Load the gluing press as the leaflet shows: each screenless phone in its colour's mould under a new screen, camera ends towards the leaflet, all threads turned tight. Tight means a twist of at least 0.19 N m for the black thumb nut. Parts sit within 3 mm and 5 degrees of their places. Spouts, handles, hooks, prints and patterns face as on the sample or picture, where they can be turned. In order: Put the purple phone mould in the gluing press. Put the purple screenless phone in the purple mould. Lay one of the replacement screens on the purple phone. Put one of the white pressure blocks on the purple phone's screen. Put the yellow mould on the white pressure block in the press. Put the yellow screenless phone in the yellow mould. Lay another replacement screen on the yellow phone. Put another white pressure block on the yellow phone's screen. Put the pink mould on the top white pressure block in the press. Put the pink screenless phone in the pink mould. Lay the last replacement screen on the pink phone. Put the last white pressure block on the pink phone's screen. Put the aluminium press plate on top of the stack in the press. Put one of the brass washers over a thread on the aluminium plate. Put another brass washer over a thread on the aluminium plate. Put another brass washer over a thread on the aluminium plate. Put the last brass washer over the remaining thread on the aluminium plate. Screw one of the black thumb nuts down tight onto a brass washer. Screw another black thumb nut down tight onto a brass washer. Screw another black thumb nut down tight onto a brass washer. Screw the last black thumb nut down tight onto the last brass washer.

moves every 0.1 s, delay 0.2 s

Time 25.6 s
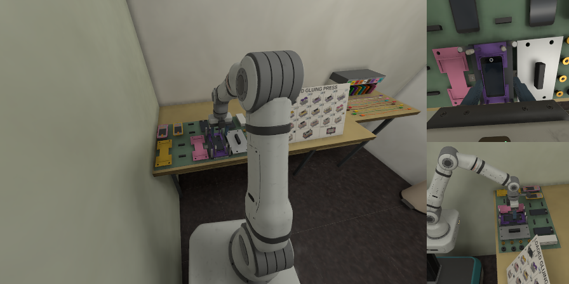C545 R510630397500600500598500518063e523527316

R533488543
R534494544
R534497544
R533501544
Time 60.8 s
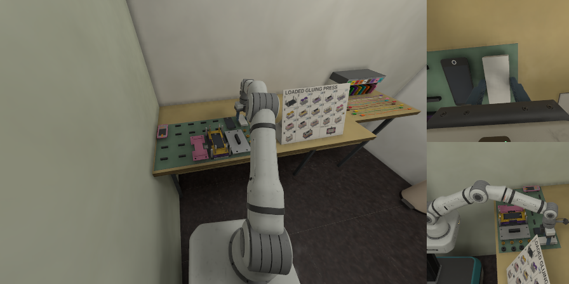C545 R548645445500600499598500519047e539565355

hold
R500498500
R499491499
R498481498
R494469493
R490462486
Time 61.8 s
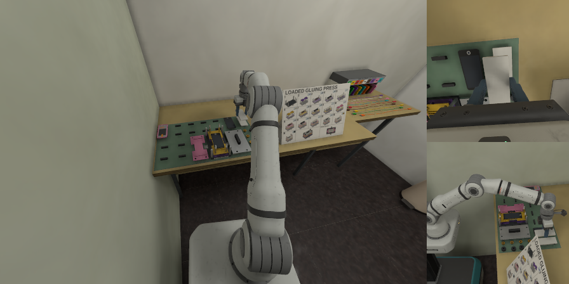C545 R543629438500600500598500519047e536550345

R468490458
R467494457
R467498457
R467499457
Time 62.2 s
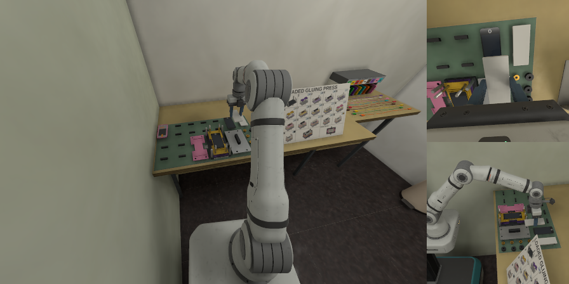C545 R528623420500600500598500519047e530536331

R467499457
R468500458
R470502461
R473507466
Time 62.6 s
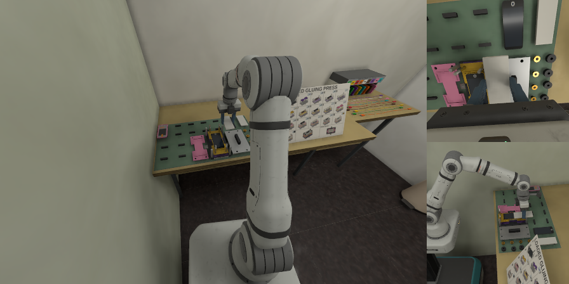C545 R516623404500600500598500519047e525527317

R480518474
R487528483
R494530492
R498524497
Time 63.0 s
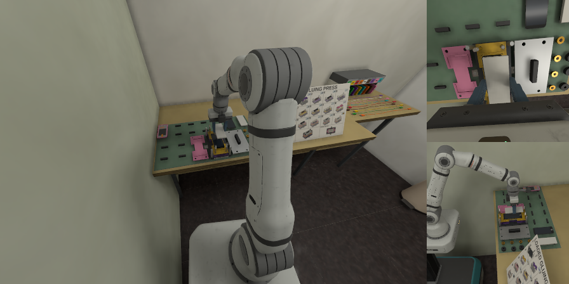C545 R506628392500600500598500519047e522525312

R500513499
hold
hold
hold
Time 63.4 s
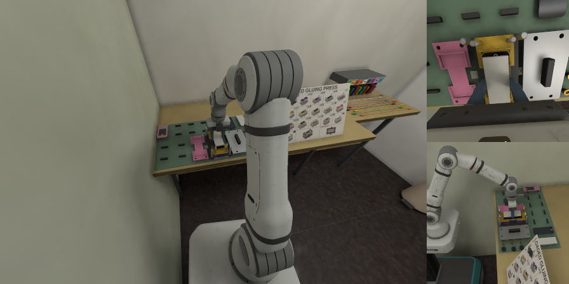C545 R505636391500600499598500519047e521526315

hold
R500503500
R500506500
R500507500
R500505500
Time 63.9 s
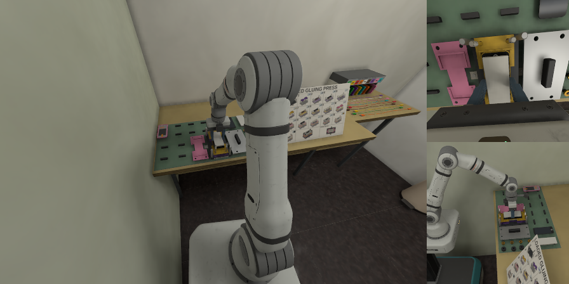C545 R505638391500600500598500519047e521527315

R500503500
hold
hold
hold
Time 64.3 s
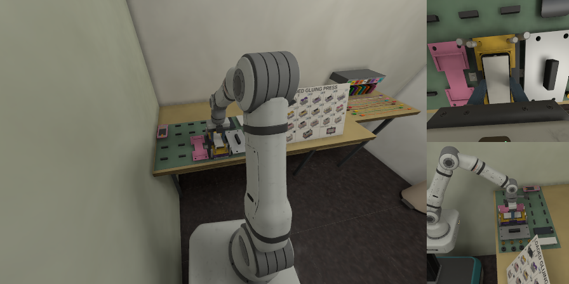C545 R505639391500600500598500519047e521527316

R500500500501500500510
R500500500501500500508
R500500499500500500500
hold
R500500500
hold
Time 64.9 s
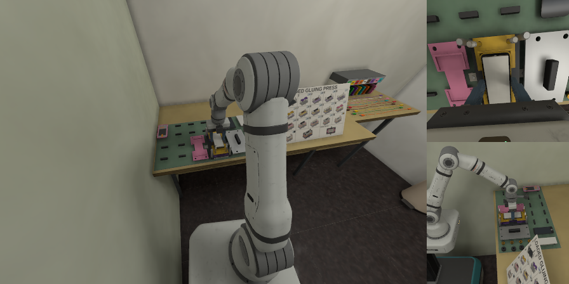C545 R505639391500600500598500519055e521527316

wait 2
R498491499
R494484498
R482482496
R471486494
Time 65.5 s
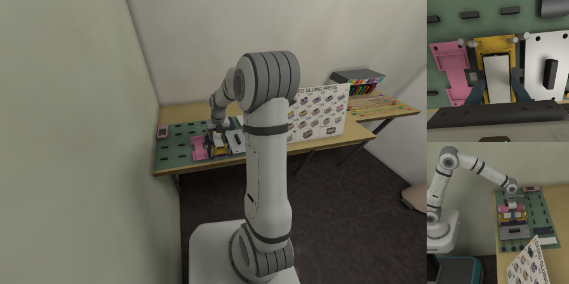C545 R504636391500600500598500519055e521526314

R460493493
R456500491
R457511491
R463519492
